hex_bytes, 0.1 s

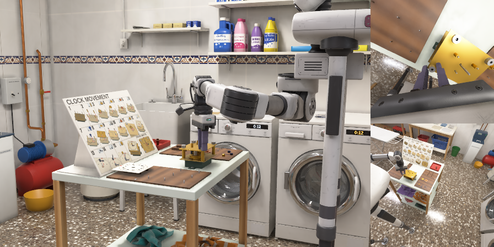R 63 323 1495, 0 100 0, -32 0 95, 21. Base. Camera 403, 0 16 99, 100 0 0

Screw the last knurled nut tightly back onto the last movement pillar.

8048037F37FE7FF527CEB800800800
